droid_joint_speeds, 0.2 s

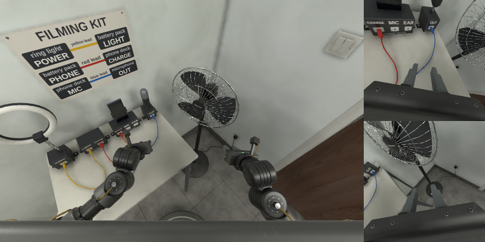R joints -10 24 -30 134 26 -67 -164, 432 -217 139, 75 11 -66, 1 -99 -15, 34. L joints 2 21 -42 119 35 -68 -159, 485 182 95, 70 -6 -71, 9 -98 17, 34. Torso joints 901. Base. Head 0 52. Camera 125 0 740, 61 0 -79, 0 -100 0

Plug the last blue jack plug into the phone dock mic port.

[0.01, 0.03, -0.01, -0.02, -0.02, 0.02, 0.05, 0.70, -0.53, 0.15, 0.45, 0.61, -0.34, 0.06, -0.17, 0.70, 0.005, 0.000, 0.000, 0.00, 0.00, 0.00]
